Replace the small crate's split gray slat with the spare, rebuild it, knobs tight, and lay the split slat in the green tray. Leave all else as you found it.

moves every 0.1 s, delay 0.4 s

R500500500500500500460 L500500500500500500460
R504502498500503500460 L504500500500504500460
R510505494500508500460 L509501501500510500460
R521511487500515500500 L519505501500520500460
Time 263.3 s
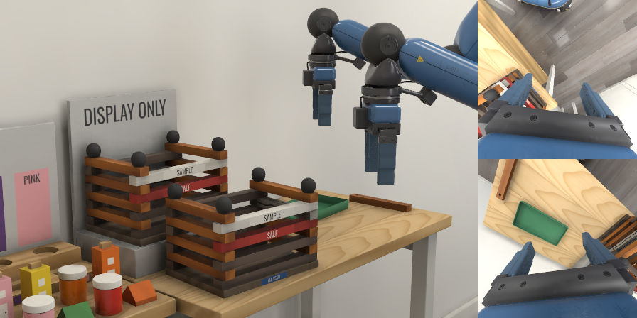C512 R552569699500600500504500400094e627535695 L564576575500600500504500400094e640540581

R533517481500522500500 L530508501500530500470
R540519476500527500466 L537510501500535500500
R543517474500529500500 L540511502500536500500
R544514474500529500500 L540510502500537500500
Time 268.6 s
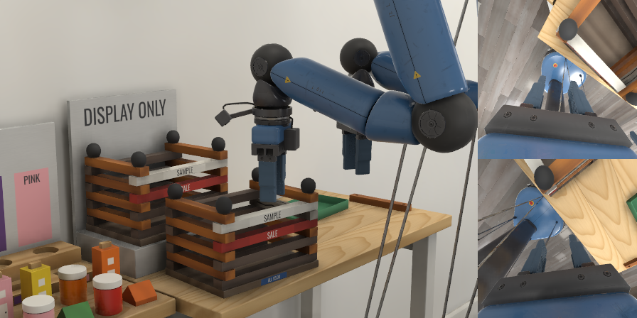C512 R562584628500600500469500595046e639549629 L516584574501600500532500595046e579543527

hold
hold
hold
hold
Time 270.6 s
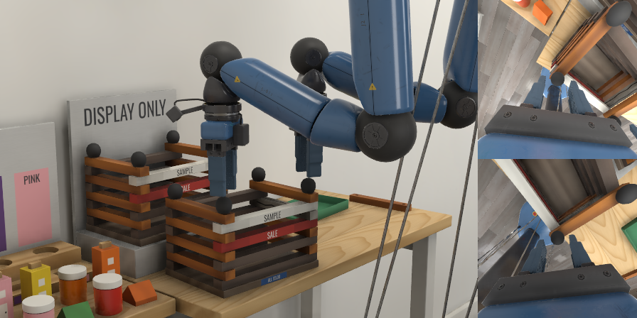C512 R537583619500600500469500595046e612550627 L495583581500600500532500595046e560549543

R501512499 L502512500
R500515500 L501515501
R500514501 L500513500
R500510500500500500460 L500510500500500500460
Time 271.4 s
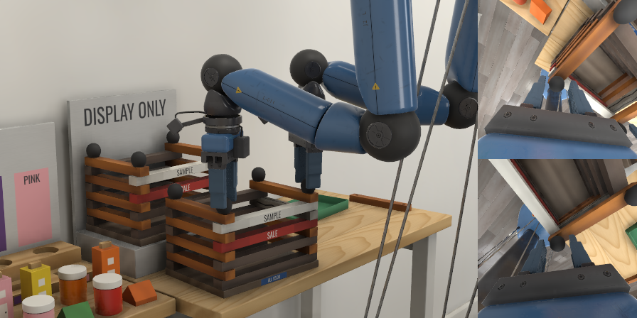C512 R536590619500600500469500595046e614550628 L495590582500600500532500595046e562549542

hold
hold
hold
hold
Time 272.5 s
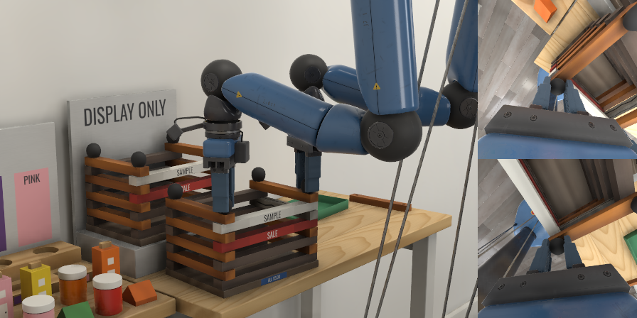C512 R536592619500600500455500589027e614550628 L495591581500600500517500599028e562549542

R500500501500441500500 L501500501500441500500
R499500501500442500500 L501500501500441500500
R499500501500442500500 L500500501500441500500
R499500501500442500500 L500500501500441500500
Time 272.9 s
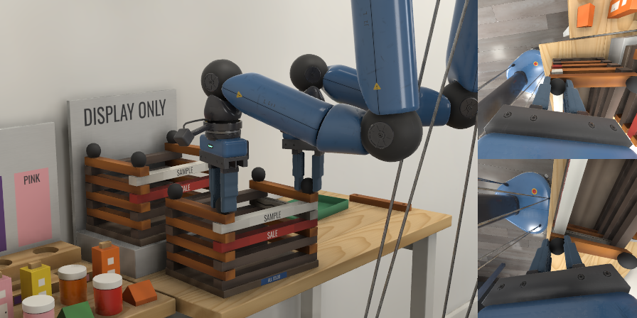C512 R537592619500600500404500529027e614550628 L495591581500600500441500580028e562549542

R498500501500442500500 L500500501500441500500
R498500501500441500500 L500500501500441500500
R498500500500442500500 L500500501500441500500
R498500500500442500500 L500500501500441500500
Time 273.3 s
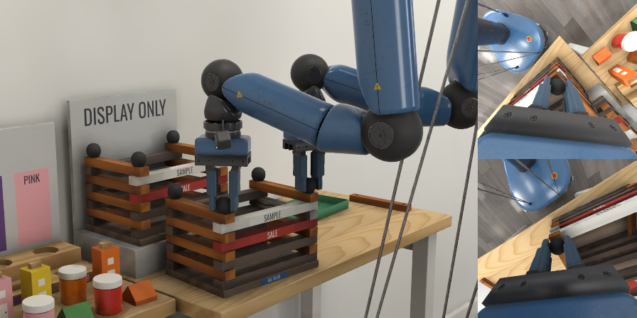C512 R537591619500600500417500444027e614550628 L495591581500600500400500505028e562549542

R498500500500441500500 L500500501500441500500
R498500500500441500500 L500500501500441500500
R498500499500442500500 L500500501500441500500
R498500499500442500500 L500500501500441500500
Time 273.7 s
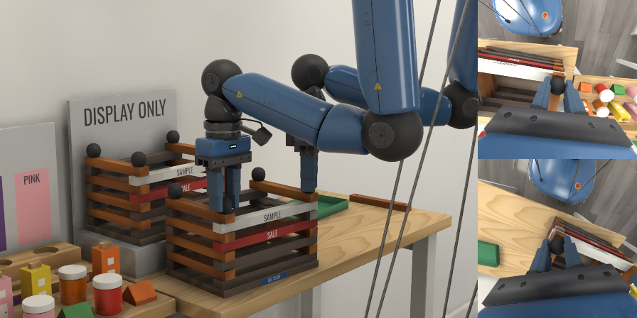C512 R537591619500600500491500400027e614550628 L495591581500600500433500425028e562549542

R498500499500441500500 L499500501499441500500
R498500498500441500500 L499500501499441500500
R498500498499442500500 L500500501500441500500
R499500498499442500500 L500500500500441500500
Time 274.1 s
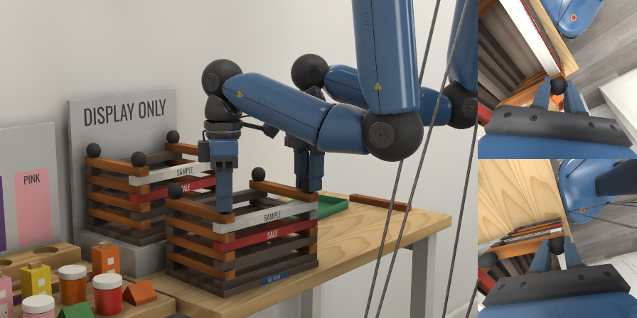C512 R537591620500600501571500430027e614550628 L495591581500600500516500401028e562549542

R499500498500442500500 L500500500500442500500
R499500498500441500500 L500500500500441500500
R500500498499441500500 L500500500500441500500
R500500499499443500500 L500500500500443500500
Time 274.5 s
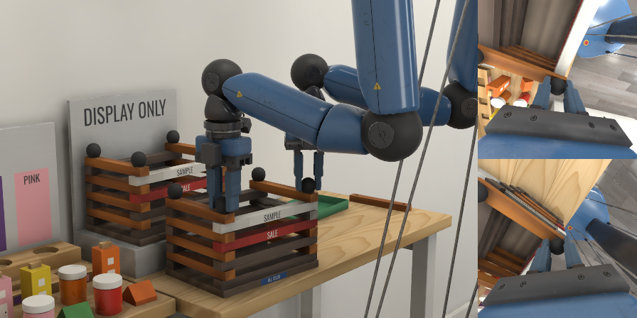C512 R537591620500600500599500511027e614550628 L495591581500600500587500450028e562549542

R500500499500451500500 L500500500500452500500
R500500499500464500510 L501500500500464500510
R500500499500485500500 L501500500500485500500
R500500499500507500500 L501500500500507500500
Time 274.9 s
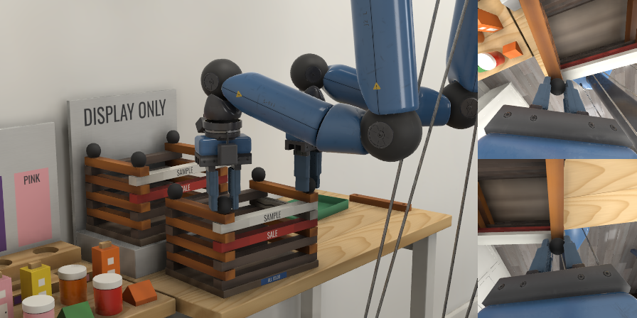C512 R536591620500600500554500584027e614550628 L495591582500600500593500536028e562549542

R500500499500527500500 L501500500500527500500
R500500500500542500500 L501500500500542500500
R500499501500551500500 L500500500500551500500
R500500501500556500500 L500499500500556500500
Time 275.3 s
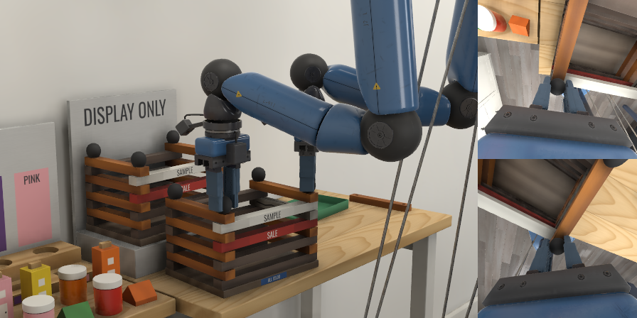C512 R536591619500600500517500598031e614550628 L495591581500600500573500569028e562549542

R500500500500559500500 L499499500500558500500
R501500500500559500500 L500500500500559500500
R501500500500559500500 L500500500500559500500
R500500500500559500500 L500500500500559500500
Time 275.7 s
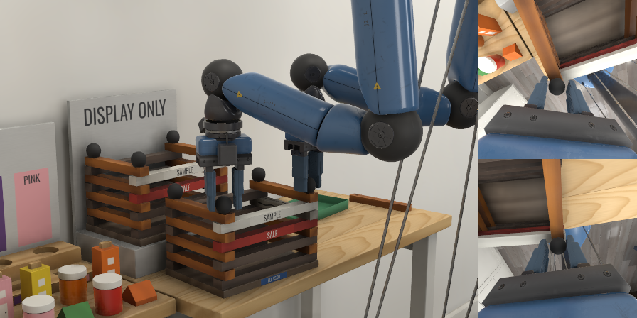C512 R536591619500600500574500567037e614550628 L495591581500600500599500510038e562549542

R500499500500558500500 L500500500500559500500
R500499500500558500500 L500500500500559500500
R500500500500559500500 L500500500500558500500
R500500500500559500500 L500500500500558500500
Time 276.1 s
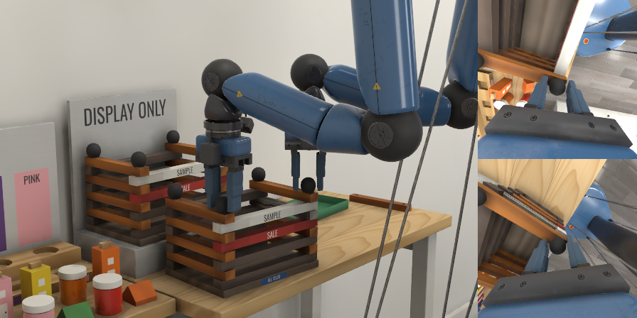C512 R537591619500600500600500495037e614550628 L495591582500600500577500437038e562549542

R500500500500559500500 L500499500500559500500
R500500500500559500500 L500499500500559500500
R500500500500559500500 L500500500500559500500
R500500500500558500500 L500500500500559500500
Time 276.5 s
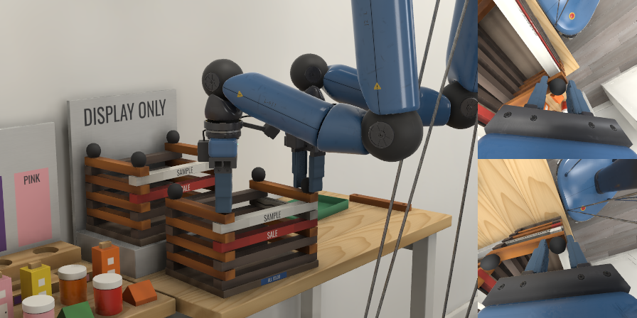C512 R536591619500600501549501413037e614550628 L495591582500600500488500401038e562549542

R500500500499558500500 L500500500500559500500
R500500500499559500500 L500500500500559500500
R501500499500559500500 L500500500500558500500
R501499499500559500500 L500500500500558500500
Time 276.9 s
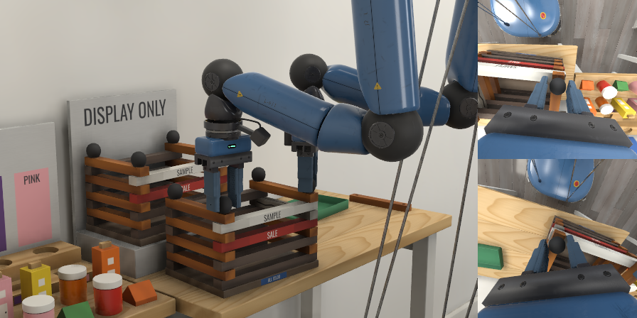C512 R536591619500600501463501407037e614550628 L495591582500600500415500448038e562549542

R500499500500559500500 L500499500500559500500
R500500500500559500500 L501499500500559500500
R500500500500558500500 L500500500500559500500
R500500500500557500500 L500500500500558500500
